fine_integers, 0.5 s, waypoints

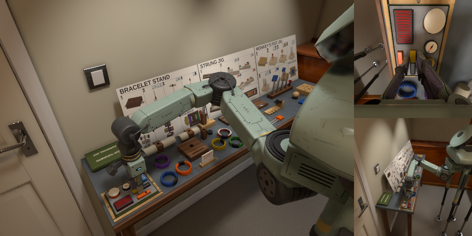R 638 174 856, 0 0 -100, 97 -23 0, 18. Base. Camera 162 450 1474, 58 -61 -54, -74 -66 -5
63782,17368,85582,24611,19512,-16,1760,0,0,0

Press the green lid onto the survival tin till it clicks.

65146,17193,88250,24227,19212,568,0,-1,-4,0
